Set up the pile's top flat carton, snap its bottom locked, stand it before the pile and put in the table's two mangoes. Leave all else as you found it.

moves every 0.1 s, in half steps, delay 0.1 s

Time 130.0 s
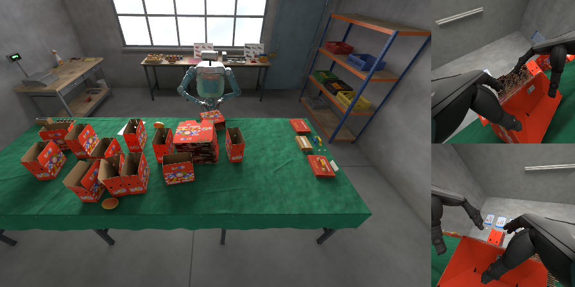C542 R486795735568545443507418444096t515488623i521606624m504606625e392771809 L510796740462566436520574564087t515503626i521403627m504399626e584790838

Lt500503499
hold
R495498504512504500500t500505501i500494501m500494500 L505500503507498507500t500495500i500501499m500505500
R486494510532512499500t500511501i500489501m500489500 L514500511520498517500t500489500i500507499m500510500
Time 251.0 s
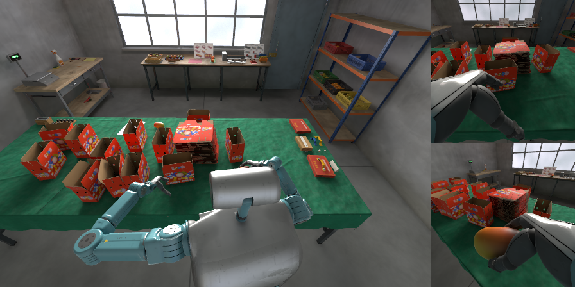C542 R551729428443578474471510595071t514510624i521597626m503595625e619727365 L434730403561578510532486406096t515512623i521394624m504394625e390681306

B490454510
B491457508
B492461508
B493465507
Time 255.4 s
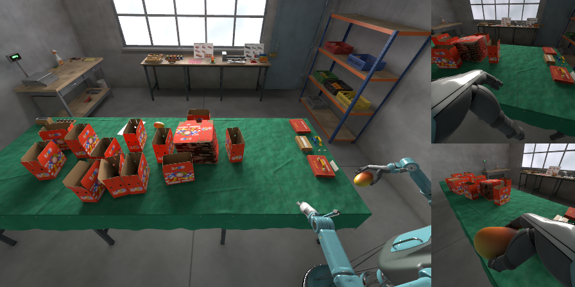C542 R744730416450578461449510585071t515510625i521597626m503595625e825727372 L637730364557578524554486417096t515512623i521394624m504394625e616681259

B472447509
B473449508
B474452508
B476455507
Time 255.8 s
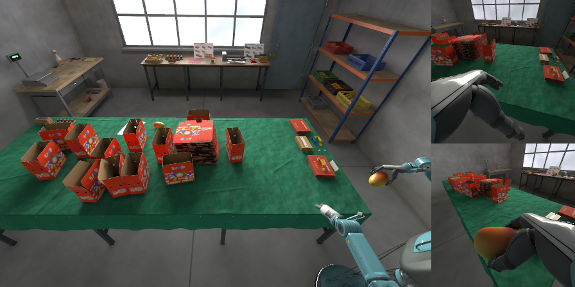C542 R768729416451578460446510584071t515510625i521597626m503595625e850727375 L662730361557578526556486418096t515512623i521394624m504394625e645681256

B478459507
B480462506
B481465506
B483469505
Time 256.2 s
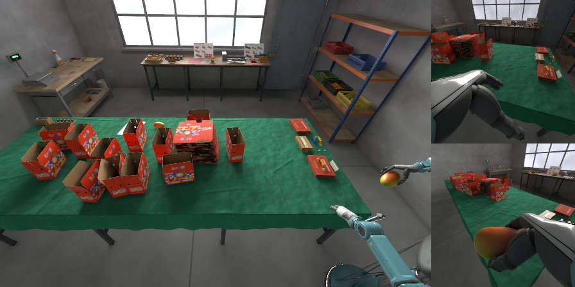C542 R786729417452578459445510583071t515510625i521597626m503595625e869727377 L681730359556578527557486419096t515512623i521394624m504394625e667681254

B485473505
B488477504
B490481503
B492485502
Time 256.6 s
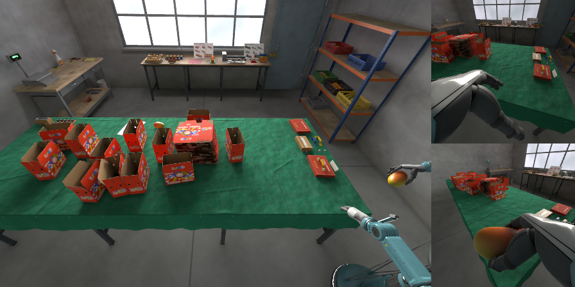C542 R797729417453578458444510582071t515510625i521597626m503595625e882727379 L693730358556578528559487420096t515512623i521394624m504394625e682681253

B494489502
B496493501
B498497501
B499495505
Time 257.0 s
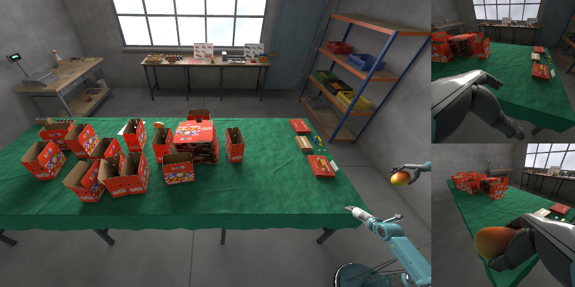C542 R802729417453578458443510582071t515510625i521597626m503595625e888727379 L698730358556578528559487420096t515512623i521394624m504394625e688681252

B498487514
B496477524
B494467533
B493459542
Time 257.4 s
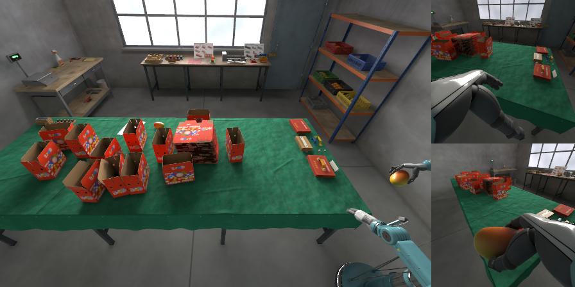C542 R801729419456578456439510579071t515510625i521597626m503595625e890727385 L701730354554578531563486424096t515512623i521394624m504394625e695681249

Rt502516499 B493452550
B492445556
B492440561
B492437565
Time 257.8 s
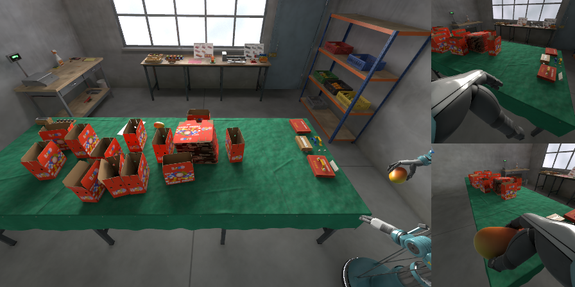C542 R803729426463578449427510568071t515510625i521597626m503595625e895727404 L714730345549578539574486435096t515512623i521394624m504394625e723681241

B492435567
B491434568
B491434568
B492436566
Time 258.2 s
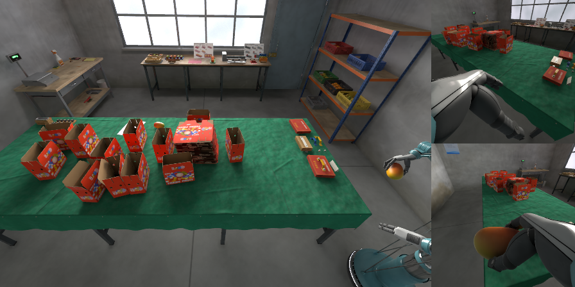C542 R804729434475578442415510551071t515510625i521597626m503595625e898727432 L734730337539578548586487452096t515512623i521394624m504394625e763681237

B492439562
B492444557
B493450551
B494458544
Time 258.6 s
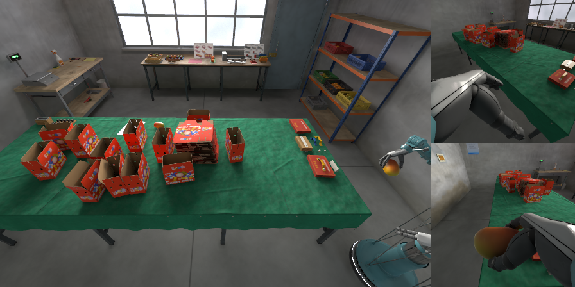C542 R803729442486578439407510534071t515510625i521597626m503595625e896727458 L752730334529578555594487469096t515512623i521394624m504394625e801681241

B495466536
B496474528
B497483518
B498492508
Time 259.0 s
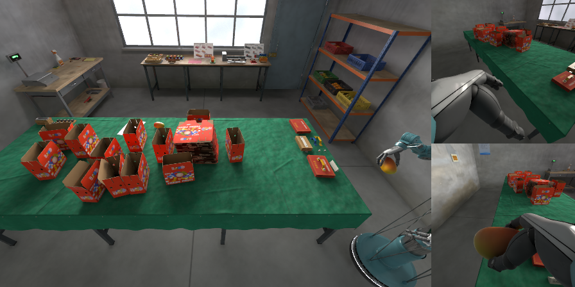C542 R801729447492578437404510524071t515510625i521597626m503595625e892727473 L762730334524578558597487479096t515512623i521394624m504394625e823681247

B499498502
B500497500
B499493501
B499488503
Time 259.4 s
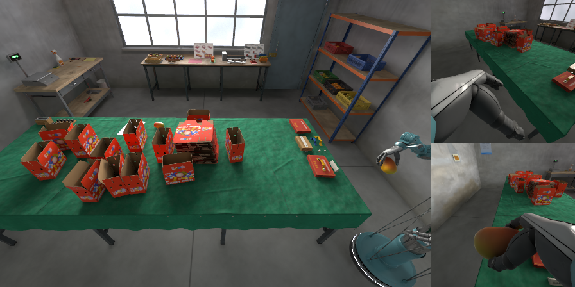C542 R801729447493578438403510524071t515510625i521597626m503595625e891727476 L763730333523578558597486479096t515512623i521394624m504394625e826681248

B499485505
B498482505
B498478506
B498475507
